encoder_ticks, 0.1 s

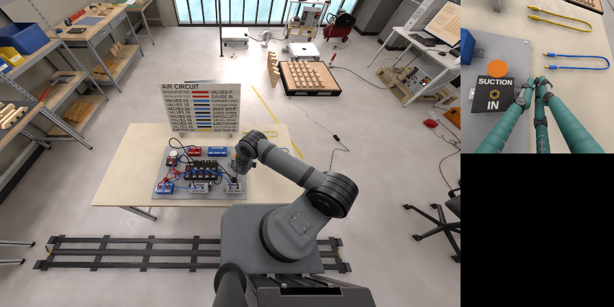R joints 54 -100 89 89 81 -45 121, 558 46 38, 59 -22 -77, 54 -61 59, 15. Torso joints 981. Base. Head 0 57. Camera 10 169 969, 54 0 -84, 0 -100 0
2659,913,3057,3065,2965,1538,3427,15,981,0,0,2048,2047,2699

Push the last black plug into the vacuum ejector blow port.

2671,905,3008,3107,2970,1540,3415,0,981,0,0,2048,2046,2699
